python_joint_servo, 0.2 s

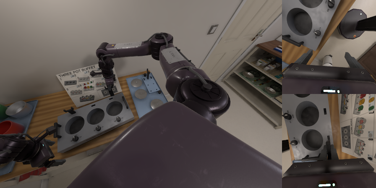R joints 85 45 -96 80 -69 4 60, 569 -233 204, 8 18 -98, 90 -43 0, 11. L joints 110 42 -127 112 -62 5 -113, 436 194 214, 0 -1 -100, -100 -1 0, 110. Torso joints 919. Base. Head -49 55. Camera 105 -54 759, 37 -43 -82, -76 -65 0
right.servo_j([1.480, 0.789, -1.680, 1.389, -1.211, 0.071, 1.050])
right.gripper.move(0.011)
left.servo_j([1.919, 0.730, -2.222, 1.957, -1.087, 0.089, -1.968])
left.gripper.move(0.110)
torso.move(0.919)
base.move(0.000, 0.000, 0.000)
head.move(-0.861, 0.962)

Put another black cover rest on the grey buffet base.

right.servo_j([1.455, 0.756, -1.688, 1.363, -1.184, 0.067, 1.017])
right.gripper.move(0.000)
left.servo_j([1.919, 0.730, -2.222, 1.958, -1.087, 0.088, -1.967])
